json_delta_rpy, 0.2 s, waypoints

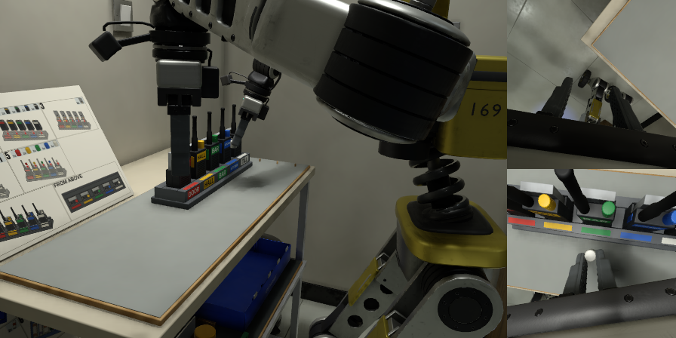R 414 -234 937, 34 7 -94, 19 -98 -1, 15. L 350 336 1039, 0 0 -100, 33 -94 0, 54. Base. Camera 165 825 1180, 18 -94 -28, -98 -20 4

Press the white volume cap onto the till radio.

{"right": {"position": {"x": -4.9, "y": -105.8, "z": 29.8}, "rotation": {"roll": -0.4, "pitch": 0.4, "yaw": -7.7}, "grip": 0.00}, "left": {"position": {"x": -0.7, "y": 0.8, "z": 0.4}, "rotation": {"roll": 0.1, "pitch": 0.0, "yaw": -0.1}}}
